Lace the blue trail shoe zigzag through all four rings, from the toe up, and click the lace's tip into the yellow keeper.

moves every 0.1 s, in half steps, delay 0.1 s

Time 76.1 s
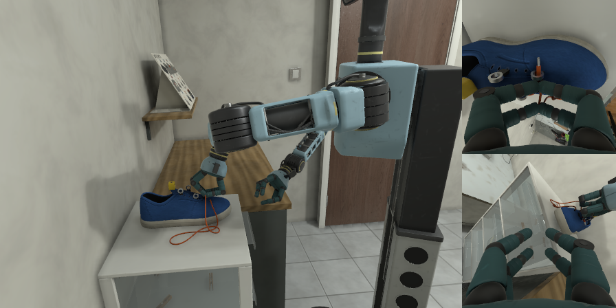C519 R525622481435531431441422520019t519482631i519518631m481518631r481482631e611565563 L474604453463589474591540508000t519506608i519494608m481494609r481506609e501534394

Li500494501
hold
Lm500499500
L503498500
L503494506496496498500
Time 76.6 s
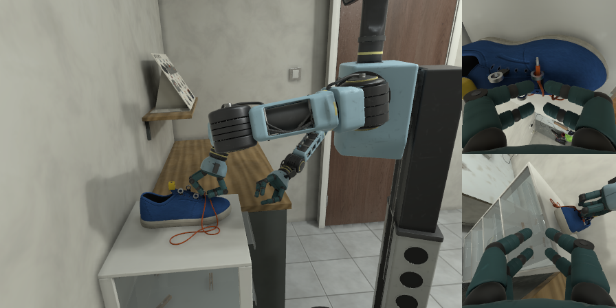C519 R525622481435531431441422520019t519482631i519518631m481518631r481482631e611565563 L474604453463589474591540508011t519514609i519486609m481486609r481514609e501534394

L505490514492492497500
L501492527486486494500
L499498537483484491500
L497506531483486491500
L497510517489490494500
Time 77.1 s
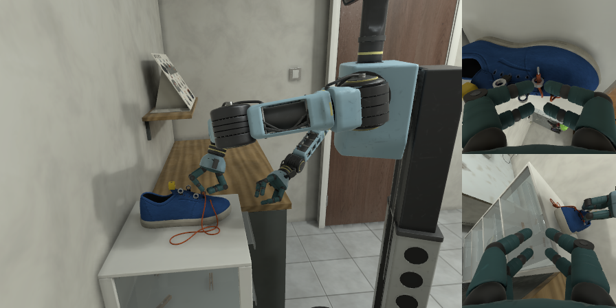C519 R525622481435531431441422520019t519482631i519518631m481518631r481482631e611565562 L474604457469588464592537512012t519514609i519486609m481486609r481514609e502535402

L498508504494494497500
hold
hold
hold
hold
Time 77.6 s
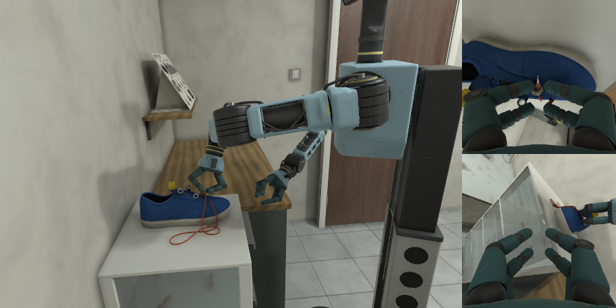C519 R525622481435531431441422520019t519482631i519518631m481518631r481482631e611565562 L474605459472587459592536514012t519514609i519486609m481486609r481514609e502536408

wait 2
L500500494504504502500t500495500i500505500m500505500r500495500
L499500493507506502500
L499500493507506502500t500495500i500505500m500505500r500495500
Lt500495500i500505500m500505500r500495500
Lt500495500i500505500m500505500r500495500
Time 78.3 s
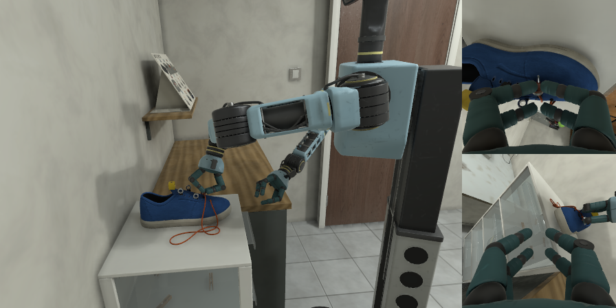C519 R525622481435531431441422520019t519482631i519518631m481518631r481482631e611565563 L473605458471588463592536512001t519509609i519491609m481491609r481509609e502536406

Lt500499500i500501500m500501500r500499500
Lt500497498i500504498m500504498r500496498
Lt500494496i500509494m500508494r500492494
Lt500492494i500512491m500511491r500489491
Lm500510492
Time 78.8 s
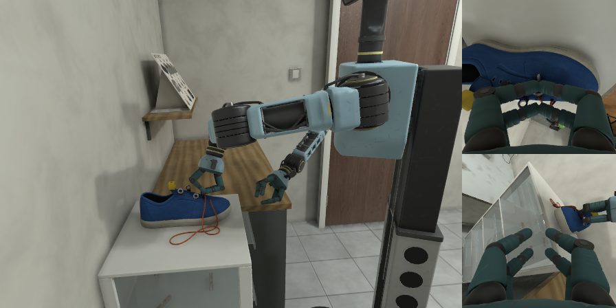C519 R525622481435531431441422520019t519482631i519518631m481518631r481482631e611565563 L473605458470588463592536512000t519505609i519494609m481495608r481506609e502536405

Lr500490492
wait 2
L500500506497500500500
L500500514493498498500
L498498518487496498500
L498498518482494498500
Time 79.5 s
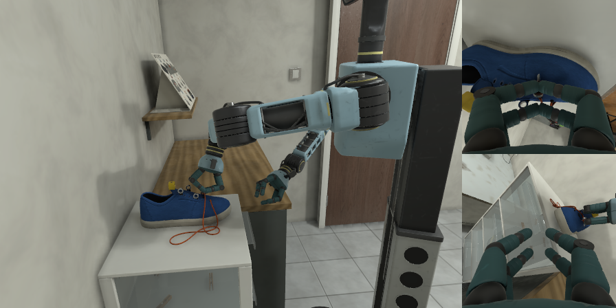C519 R525621481435531431441422520019t519482631i519518631m481518631r481482631e611565563 L473605459471588461593536512000t519505609i519494609m481495608r481505608e502536407

L497498514479494498500
L498496513480494497500
L498496510484496498500
L500496508489498500500
L500498506
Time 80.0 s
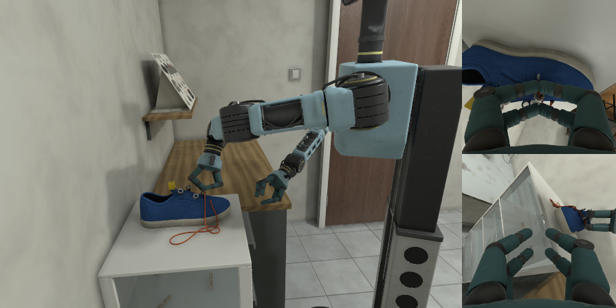C519 R525622481435531431441422521019t519482631i519518631m481518631r481482631e611565562 L472605462475582449593535511000t519505609i519494609m481495608r481505608e505537419

hold
hold
L500498497500500500500
hold
hold
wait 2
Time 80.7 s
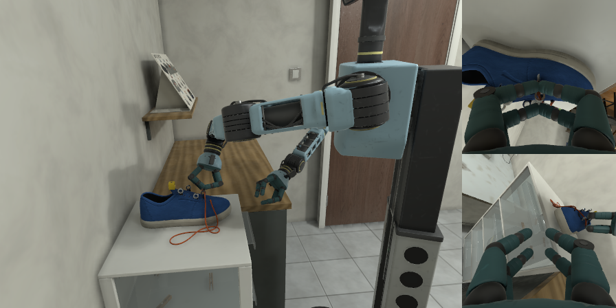C519 R525622481435531431441422520019t519482631i519518631m481518631r481482631e611565563 L472605463475581447593536510000t519505609i519494609m481495608r481505608e507537422

hold
hold
hold
L499500496
L496502496
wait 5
L500500500
L498500504
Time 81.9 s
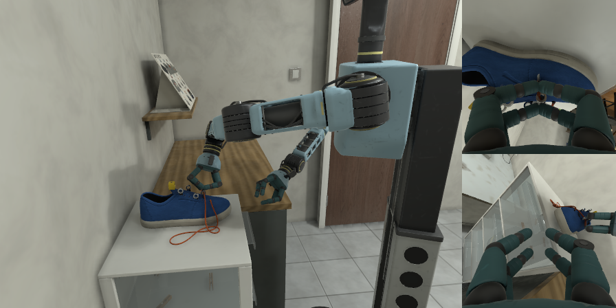C519 R525622481435531431441422521019t519482631i519518631m481518631r481482631e611565563 L471605463475581447593536510000t519505609i519494609m481495608r481505608e507538422

L498500507
L500500508
L500498511
L501498516
L505498520503504497500
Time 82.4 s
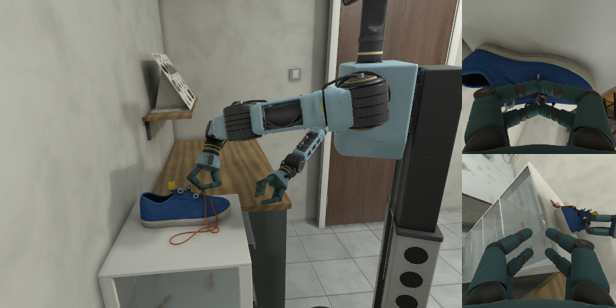C519 R525622481435531431441422521019t519482631i519518631m481518631r481482631e611565562 L471605465475581447593536510000t519505609i519494609m481495608r481505608e508538424

L514500523506510494500
L529506530509518489500
L542512538512526483500
L553518544516534479500
L558520547519536476500
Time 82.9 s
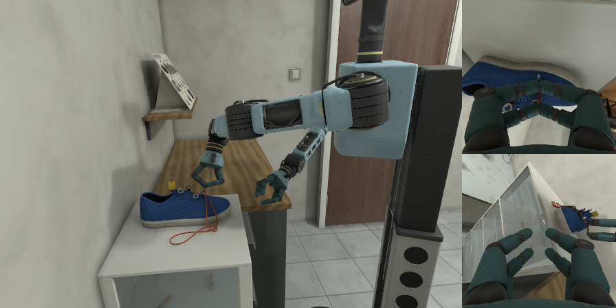C519 R525622481435531431441422521019t519482631i519518631m481518631r481482631e611565562 L474606471475584452595530504000t519505609i519494609m481495608r481505608e509538426

L561520547518538475500
L558522547519538474500
L554526542519538474500
L549530536519538474500
L542534529518538475500
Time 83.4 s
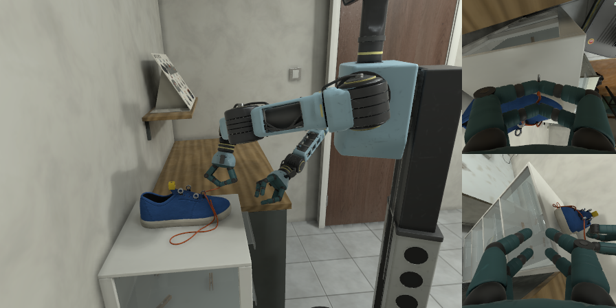C519 R525622481435531431441422521019t519482631i519518631m481518631r481482631e611565563 L486611482480593470597514480000t519505609i519494609m481495608r481505608e508540425

L536538523519538476500
L527538516517534478500
L518538507515528481500
L503536492510518487500
L489532477
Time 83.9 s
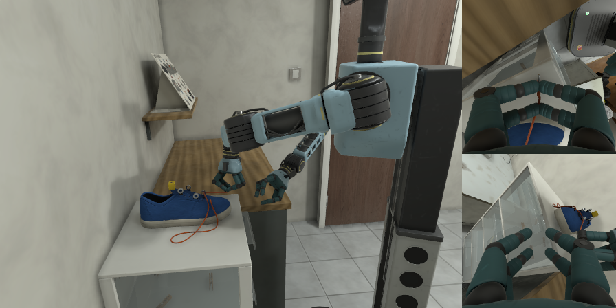C519 R525622481435531431441422520019t519482631i519518631m481518631r481482631e611565563 L493619487491598485590502456000t519505609i519494609m481495608r481505608e508544422

L484524474503504497500
L486514477
L490508484
hold
hold
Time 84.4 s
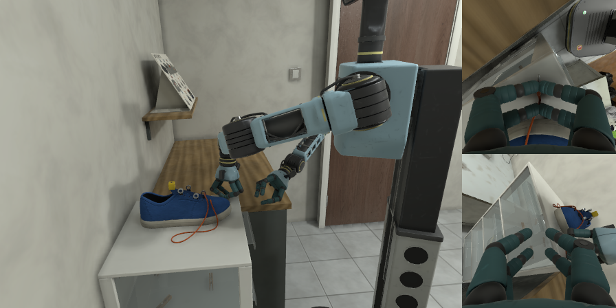C519 R525622481435531431441422520019t519482631i519518631m481518631r481482631e611565563 L491624484493599488588500453000t519505609i519494609m481495608r481505608e508546418

hold
hold
Lt500497497i500506496m500505497r500495497
Lt500501500i500501500m500500501r500500501
Lt500507500i500493500m500492500r500507500
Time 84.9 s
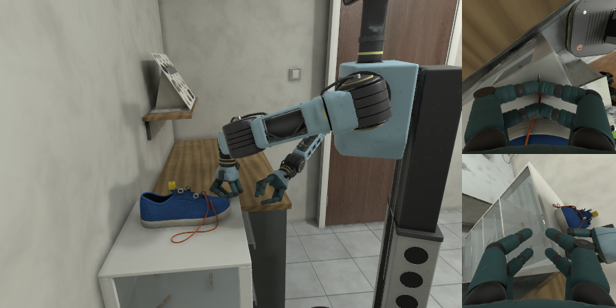C519 R525622481435531431441422521019t519482631i519518631m481518631r481482631e611565563 L491624483493599488588500452000t519506609i519494609m481495608r481506609e508546418

Lt500508500m500492500r500508500
Li500493500
hold
hold
hold
L500498494501500499500
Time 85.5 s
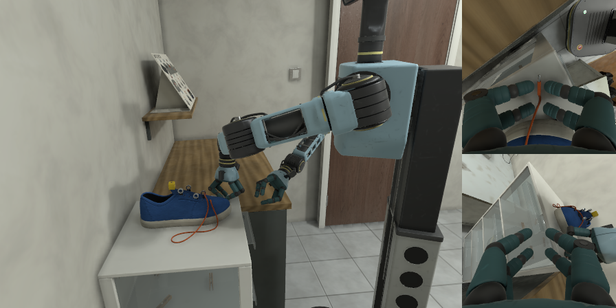C519 R525621481435531431441422520019t519482631i519518631m481518631r481482631e611565563 L491624483493599488588500453012t519514609i519486609m481486609r481514609e508546418

L497496489506500497500
L493496481510500496500
L489496477510500496500
L491498476507500496500
L492500480
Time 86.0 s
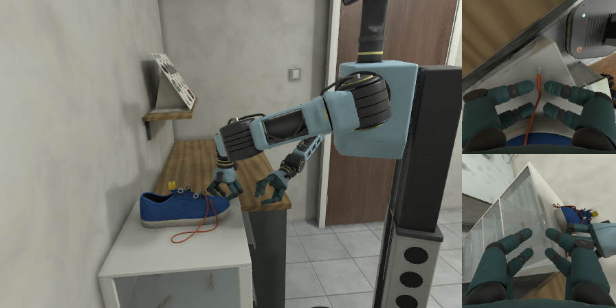C519 R525622481435531431441422520019t519482631i519518631m481518631r481482631e611565563 L490624481495600492588501452012t519514609i519486609m481486609r481514609e506546414

L495502486
hold
hold
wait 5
L502500496501498499500t500495500i500505500m500505500r500495500
L503502497
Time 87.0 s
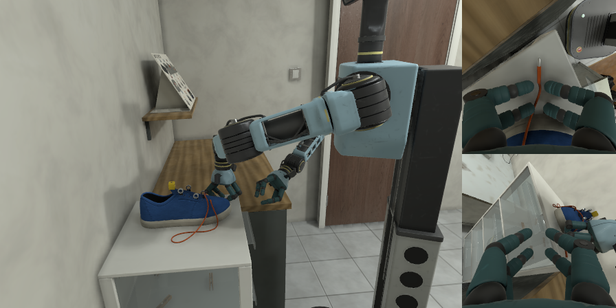C519 R525622481435531431441422520019t519482631i519518631m481518631r481482631e611565563 L489624479496600493588500453012t519514609i519486609m481486609r481514609e506546411

Lt500495500i500505500m500505500r500495500
L503502497t500495500i500505500m500505500r500495500
Lt500495500i500505500m500505500r500495500
Lt500495500i500505500m500505500r500495500
Lt500501500i500500499m500505500r500495500
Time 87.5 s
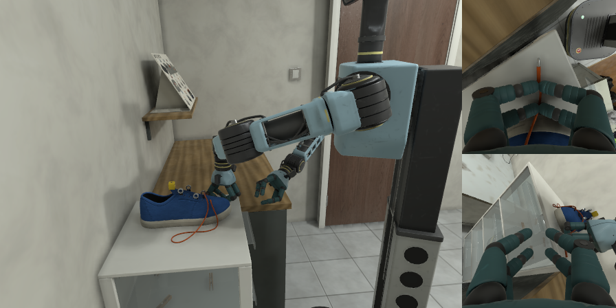C519 R525621481435531431441422520019t519482631i519518631m481518631r481482631e611565563 L489625479497600494588500453000t519506609i519493610m481493609r481507610e506547410

Lm500506499r500494499
L500500497t500499499i500501499m500502498r500498498
Lt500496498i500505498m500505495r500495495
L501496499
Li500505497
